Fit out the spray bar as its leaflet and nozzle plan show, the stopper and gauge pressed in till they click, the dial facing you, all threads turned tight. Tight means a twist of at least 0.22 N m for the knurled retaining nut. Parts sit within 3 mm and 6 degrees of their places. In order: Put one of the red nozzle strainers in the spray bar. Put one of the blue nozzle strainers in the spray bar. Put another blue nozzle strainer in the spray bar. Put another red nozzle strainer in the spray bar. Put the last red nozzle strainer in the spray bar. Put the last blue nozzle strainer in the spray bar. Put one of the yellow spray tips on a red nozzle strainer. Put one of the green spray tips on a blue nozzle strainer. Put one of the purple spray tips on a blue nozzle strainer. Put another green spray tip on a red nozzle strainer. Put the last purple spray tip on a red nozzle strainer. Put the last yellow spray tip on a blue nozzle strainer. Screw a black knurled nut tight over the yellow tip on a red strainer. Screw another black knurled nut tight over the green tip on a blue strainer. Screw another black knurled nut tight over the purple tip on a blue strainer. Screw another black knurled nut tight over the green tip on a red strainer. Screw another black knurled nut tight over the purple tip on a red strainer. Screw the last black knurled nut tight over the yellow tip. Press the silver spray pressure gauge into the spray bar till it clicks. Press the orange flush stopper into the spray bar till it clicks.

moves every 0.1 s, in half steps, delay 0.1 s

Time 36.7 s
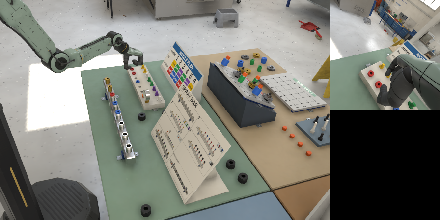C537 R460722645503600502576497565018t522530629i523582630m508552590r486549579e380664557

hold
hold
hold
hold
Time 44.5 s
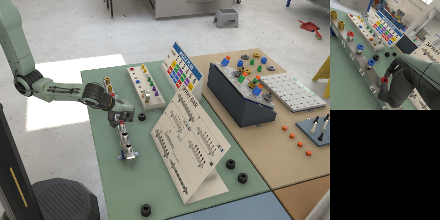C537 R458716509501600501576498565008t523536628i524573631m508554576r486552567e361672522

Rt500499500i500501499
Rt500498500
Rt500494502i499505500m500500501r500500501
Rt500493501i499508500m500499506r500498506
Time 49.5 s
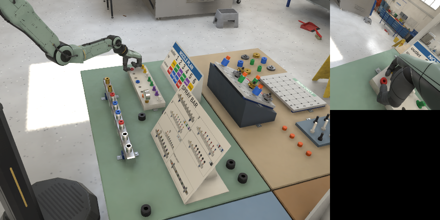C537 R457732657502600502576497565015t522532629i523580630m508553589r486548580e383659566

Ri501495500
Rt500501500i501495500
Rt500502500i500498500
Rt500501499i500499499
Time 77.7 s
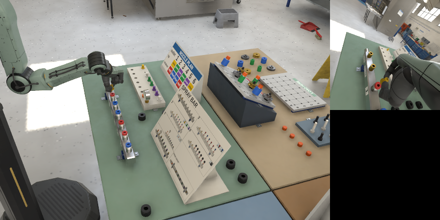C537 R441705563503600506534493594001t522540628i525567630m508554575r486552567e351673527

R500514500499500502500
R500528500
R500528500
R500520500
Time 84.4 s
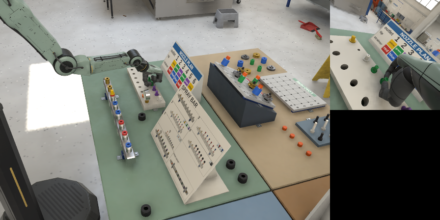C537 R489731615505600504576494564000t522541628i525568630m508552580r487549572e392662549

R487458479500498500500
R478450460500496500500
R464454442500492500500m500501499r500502499
R455462427500492500500
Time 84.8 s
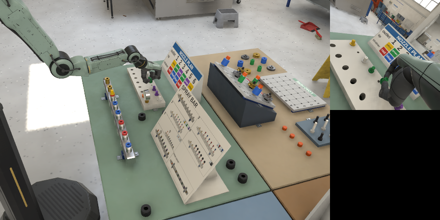C537 R486723611505600504575493566001t522541628i525568630m508553577r487550568e387664545

R451468421499492502500
R451470419499490502500
R451472419499490502500
R451474419499492502500
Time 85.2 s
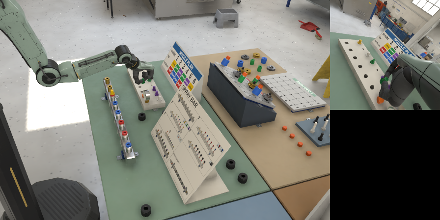C537 R477715596505600505571493570001t522541628i525568630m508554576r487552567e375669536

R451474419499492502500
R450474418498490504500
R450474416498490504500
R452474417499490502500
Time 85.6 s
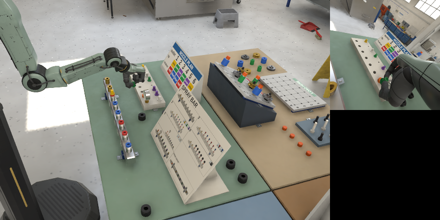C537 R465709576505600505566493575001t522541628i525568630m508554576r487552567e364672529

R452474417499490502500
R452476417497492501500
R452484422497492503500
R458490428498492504500
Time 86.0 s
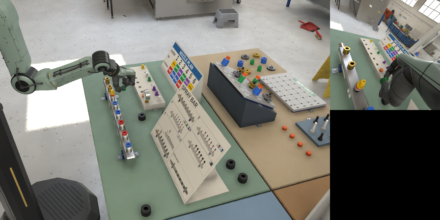C537 R455703558505600506561492579001t522541628i525568630m508554576r487552567e355672527

R470504446499494502500
R482516466499496502500
R489518485
R498512495
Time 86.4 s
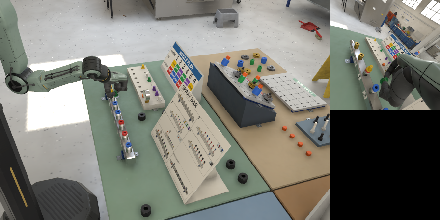C537 R448703546505600506557492582001t522541628i525568630m508554576r487552567e350673527

R501506498497500501500
R500502500
hold
hold
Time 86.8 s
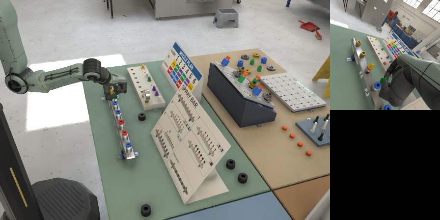C537 R447705545504600505557494582001t522541628i525568630m508554576r487552567e350673527

hold
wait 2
R500514500502500501500
R500526500503500503500
R498526499
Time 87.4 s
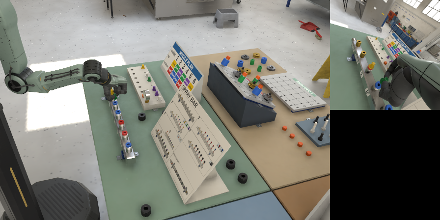C537 R447707545503600506557494582001t522541628i525568630m508554576r487552567e350673527

R500520500
R500518500
R500514500
R500508500
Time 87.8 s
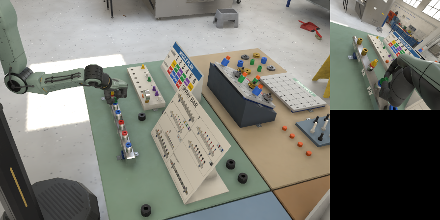C537 R447711545502600506557494582001t522541628i525568630m508554576r487552567e350673527

hold
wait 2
Rt501503499i501496499
R500500500500498500500t500501500i500499500
Rt500499500i500501500
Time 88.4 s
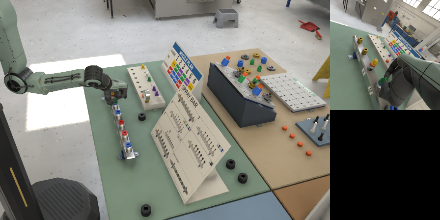C537 R447712545502600506557494582001t522541628i525568630m508554576r487552567e349673527

R500500500
R500500500500502500500t500499500i500501500
Rt500499500i500501500
Rt500495500i499505500m500500501r500500501
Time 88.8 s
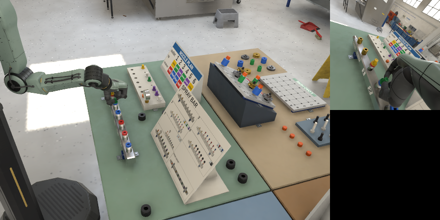C537 R447712545502600506557494582004t522539628i524570630m508554576r487552567e349673527

Rt501492501i499509499m500499506r500498505
Rt500495500i499507500m500500507r500499506
R500488500t500499500m500500507r500499506
R500472500t500502500i500500501m499500507r500499506
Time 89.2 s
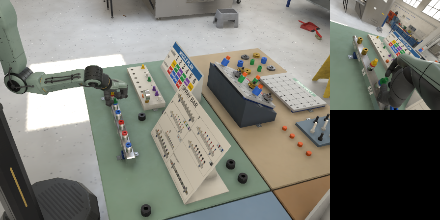C537 R447712545502600506557494582014t522533629i523578630m508553582r487551573e349673527

R511460509m499499506r500498505
R528454520r500498504
R553462535499498502500m500500502
R576480551r500500501
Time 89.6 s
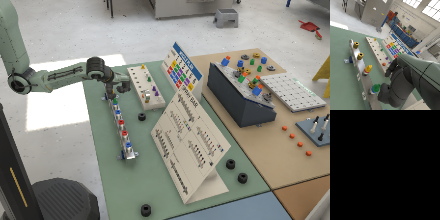C537 R450704547503600506557494582012t522534629i523578631m508552589r487549578e354673526

R588494560497498501500
R589502563
R586508564500500500500
R583514565500500500500
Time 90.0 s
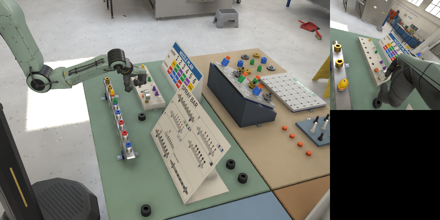C537 R470702561500600504556496583011t522535629i523578631m508552590r487548579e372670527

R583518565
R583522567501498498500
R578528567
R573532569502500496500
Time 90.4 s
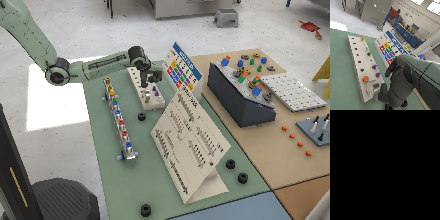C537 R488706576499600504555498584012t522535629i523578631m508552590r487548579e390665532

R551542565502502494500
R524554558503504493500
R500558541503504493500
R491550522
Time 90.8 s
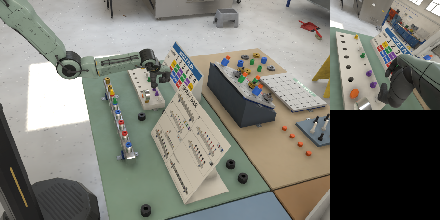C537 R498716590501600505556496583012t522535629i523578631m508552590r487548579e401659538

R491538507502502496500
R496524500
R498512499
hold
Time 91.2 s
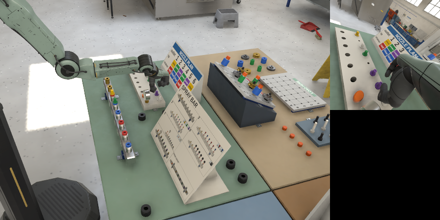C537 R496723592503600505557494582012t522535629i523578631m508552590r487548579e399660539

hold
hold
hold
R501510498
R501520498
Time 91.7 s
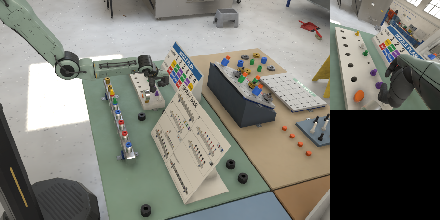C537 R496723592503600505557494582012t522535629i523578631m508552590r487548579e399660539

R500528500
R498530499t500501500i500498500
R498526499t500505500i500495500
R500518500
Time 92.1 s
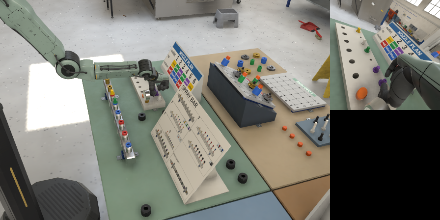C537 R496730591503600505557494582011t522535629i523577631m508552590r487548579e399660539

Ri501495500
Ri501495500
Rt500501500i501495500
Rt500501500i500495500
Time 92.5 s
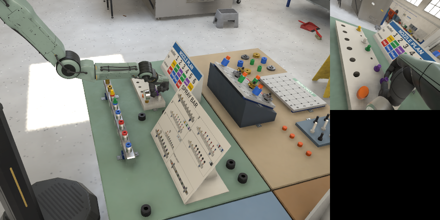C537 R496731591503600505557494582003t522539629i524571631m508552590r487548579e400660539

Rt500500499i500499499
Rt500503498i500497498m500500498r500500498
Rt501507496i501494496m500500496r500500496
hold
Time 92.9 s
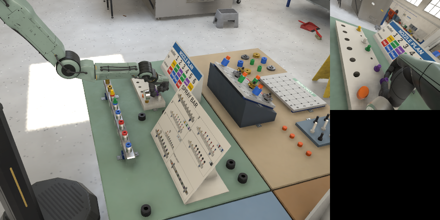C537 R496731591503600505557494582002t522540628i524569630m508553588r487549578e400660539

Rt501508497i501492497m500500496r500500496
Rm500500496r500500497
Rm500500496r500500497
Rm500500496r500501497
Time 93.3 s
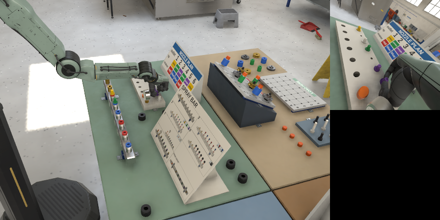C537 R496731591503600505557494582001t522540628i525568630m508553583r487549573e400660539

hold
R500498500m500500496r500501497
R500486500
R502468496m500501497r500501497
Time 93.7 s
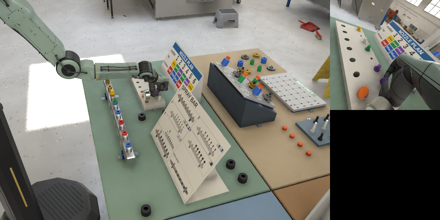C537 R496731591503600505557494582001t522540628i524568631m508553578r487550570e400660539

R513448484
R525434467499500502500
R522430446498502504500
R508434430498502506500r500501500
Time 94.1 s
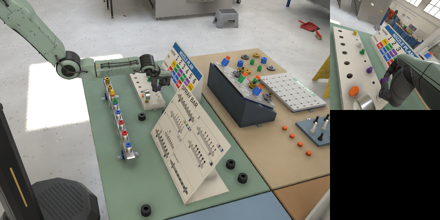C537 R500719586503600505557494582001t522540628i524568631m508554576r487551568e401659538

R484444420498502504500
R460452418499504502500
R444462420499504502500
R437468422500504500500
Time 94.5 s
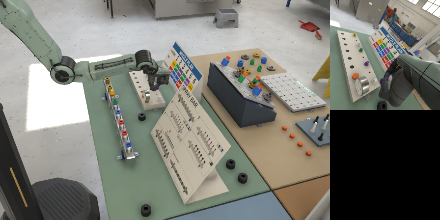C537 R495707569502600505559495580001t522540628i524568631m508554576r487551568e396662532

R432474424500506500500
R429480425499506502500
R427486426499504502500
R426490428499504502500
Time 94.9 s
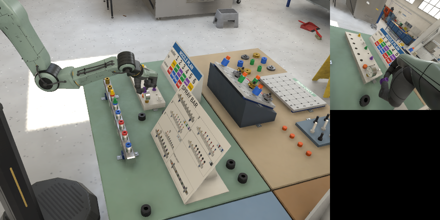C537 R482701554503600505562494578001t522540628i524568631m508554576r487551568e382668526

R423494429499504502500
R423496431500504500500
R424502432500504500500
R428510438499504502500
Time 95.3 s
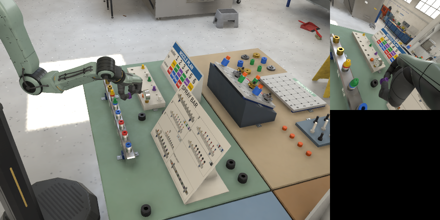C537 R463699536505600506565493575001t522540628i524568631m508554576r487551568e367671524

R446520454
R467526471497502501500
R485522485
R495514496499500502500
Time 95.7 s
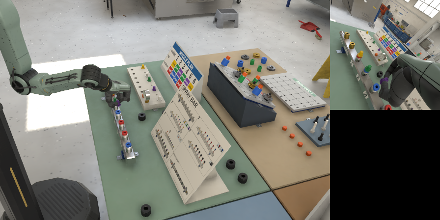C537 R453703527505600505567493574001t522540628i524568631m508554576r487551568e356672525

hold
R500502500
hold
hold
hold
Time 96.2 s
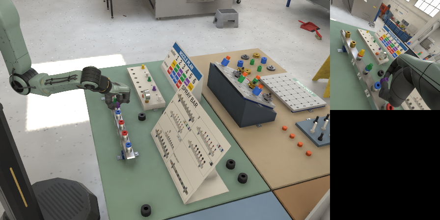C537 R453705527504600505567494574001t522540628i524568631m508554576r487551568e355672525

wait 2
R500514500
R500526500502500501500
R499526502
R499520502
